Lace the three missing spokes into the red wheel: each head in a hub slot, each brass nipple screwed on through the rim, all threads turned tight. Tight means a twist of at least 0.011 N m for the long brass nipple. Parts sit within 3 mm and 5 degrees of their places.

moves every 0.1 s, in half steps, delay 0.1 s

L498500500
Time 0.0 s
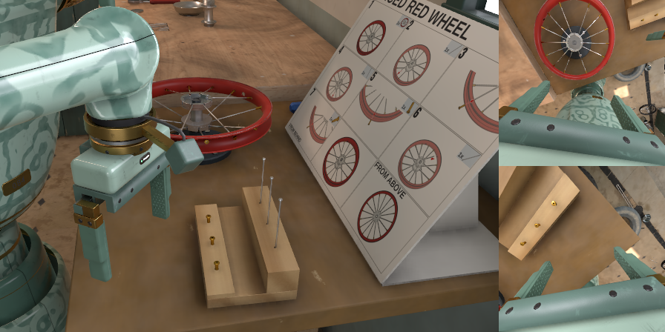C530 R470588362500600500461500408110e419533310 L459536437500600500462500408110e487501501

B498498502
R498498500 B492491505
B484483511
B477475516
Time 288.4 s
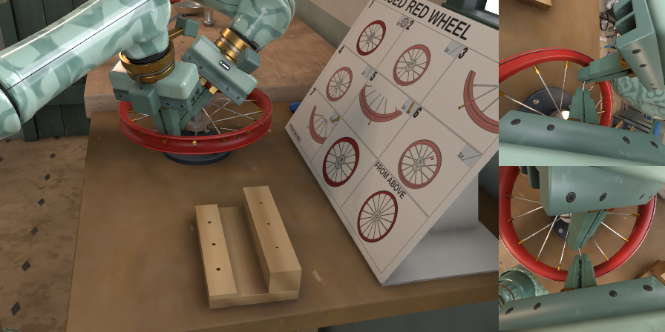C530 R474582417512594533595500467003e421548346 L475579424442576472419444515000e451532483

L502502498481512449500
L504502497481512449500
L504502497481512449500
L504502497481512449500e474502562
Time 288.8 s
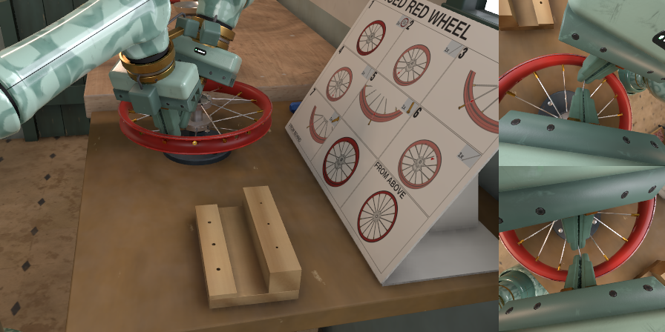C530 R474582417512594533595499467003e421548346 L476580424472589465406481527000e447531498

L504500497481512449500
L504500497481512449500
L504500497481512449500
L504500497481512449500
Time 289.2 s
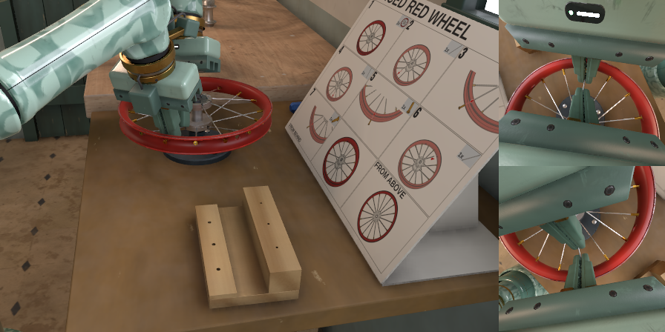C530 R474582417512594533595499467003e421548346 L477580423504589454409523535000e441532511

L503500495480512449500
L503498495480512451500
L503498495483510458500
L503498495487508468510
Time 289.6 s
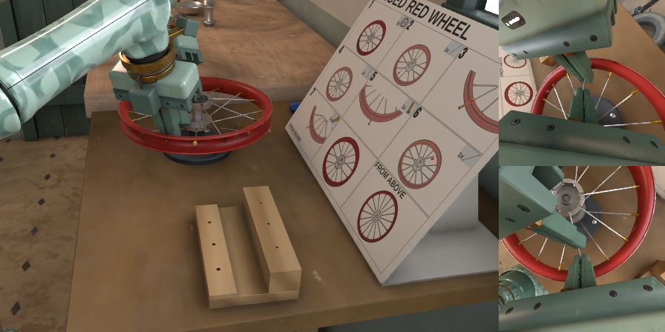C530 R474582417512594533595499467003e421548346 L477579423531575441428559537000e434537521

L501500496492504481500
hold
hold
L500500502503498505500
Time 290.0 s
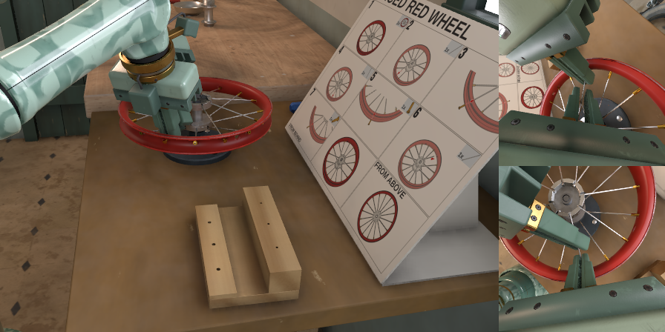C530 R474582417512594533595499467003e421548346 L478579422538567437437569536010e431539525

L498502502513492534500e525474471
L496504503526484568500
L495504503535480593500
L489502504539478604500
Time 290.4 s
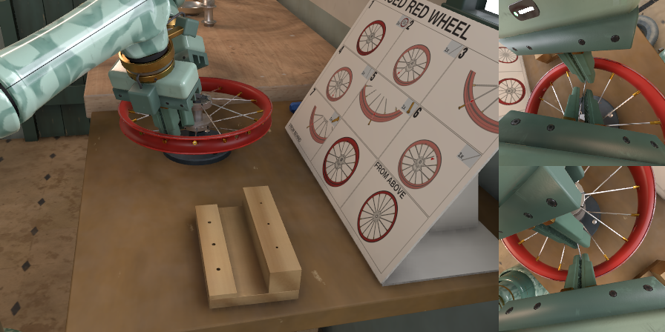C530 R474582417512594533595499467003e421548346 L478580423517584449416539537010e436535519

L486498503540476608500
L486494501538476607500
L488492500534478597500
L492492500528482580490
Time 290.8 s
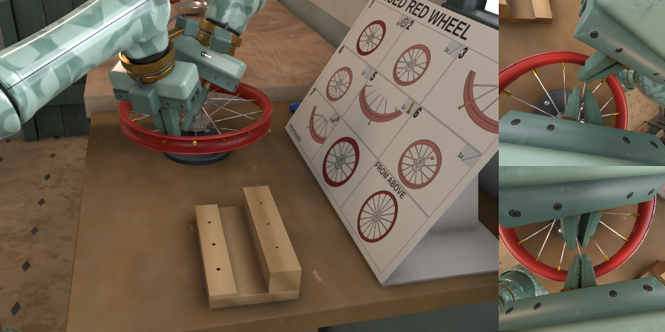C530 R474582417512594533595499467003e421548346 L475580424453583470412458521010e449530495

L495494497517488545500
L497498496505496515500
L498498498500500502500
L498500498500500498500
